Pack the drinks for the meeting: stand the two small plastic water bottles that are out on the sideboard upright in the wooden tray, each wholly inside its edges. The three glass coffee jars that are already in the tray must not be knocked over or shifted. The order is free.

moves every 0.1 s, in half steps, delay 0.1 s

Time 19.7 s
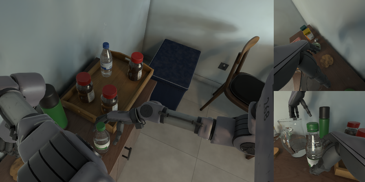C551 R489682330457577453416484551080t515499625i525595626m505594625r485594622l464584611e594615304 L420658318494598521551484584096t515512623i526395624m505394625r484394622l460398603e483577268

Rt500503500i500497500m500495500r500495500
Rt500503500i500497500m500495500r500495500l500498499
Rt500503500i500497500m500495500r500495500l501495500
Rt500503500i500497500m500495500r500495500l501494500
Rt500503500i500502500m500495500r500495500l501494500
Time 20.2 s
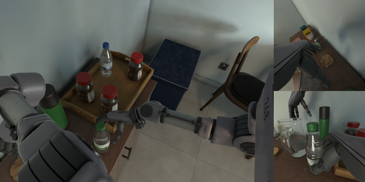C551 R489682330457577453416484551068t515504625i524591626m505585625r486586622l465579609e594615304 L420658318494598521551484584096t515512623i526395624m505394625r484394622l460398603e483577268

Rt500503500i500502500m500495500r500495500l501495500
Rt500503500m500499500r500495500l501495500
Rt500503500i500501500m500501500r500495500l501495500
Rt500504500r500495500l501495500
Rt500504500i500501500r500495500l501495500
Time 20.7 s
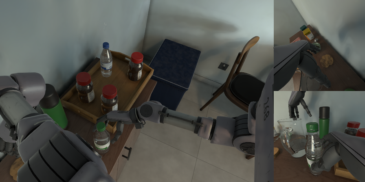C551 R489682330457577453416484551064t515508625i525592626m505583626r486579622l467572609e594615304 L420658318494597521551484584096t515512623i526395624m505394625r484394622l460398603e483577268

Rt500504500i500501500r500495500l501495500
Rt500504500r500495500l501495500
Rt500504500i500501500r500495500l501495500
Rt500504500i500501500r500495500l501495500
Rt500505500r500495500l501495500
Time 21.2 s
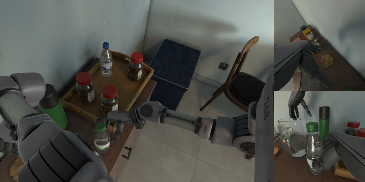C551 R489682330457577453416485551059t515515625i525594626m505584625r487570622l469563609e594615304 L420658318494598521551484584096t515512623i526395624m505394625r484394622l460398603e483577268

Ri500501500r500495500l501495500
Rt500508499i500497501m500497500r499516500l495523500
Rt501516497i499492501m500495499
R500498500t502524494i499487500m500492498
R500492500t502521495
